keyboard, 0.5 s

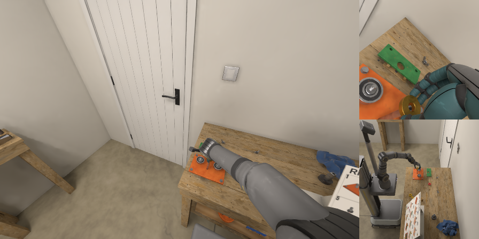R 160 533 380, 0 100 0, 55 0 84, 26, tips 13 18 105, 20 56 105, 5 56 105. Base. Camera 644, 0 60 80, 100 0 0

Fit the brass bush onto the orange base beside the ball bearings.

> f12 s1 x15
